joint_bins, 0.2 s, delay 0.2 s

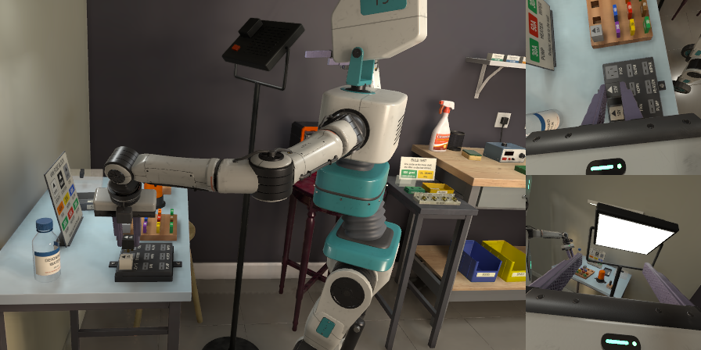R joints -2 64 73 114 -43 85 -19, 293 -346 505, 58 81 -7, 81 -58 8, 128. L joints 50 80 -52 70 -70 77 -72, 466 526 71, 25 -38 -89, -84 -54 0, 27. Torso joints 394. Base. Camera -163 1311 597, 34 -89 -32, -92 -39 10

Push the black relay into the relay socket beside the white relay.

128 128 128 128 128 128 128 255 128 128 128 128 128 128 128 0 128 128 128 128
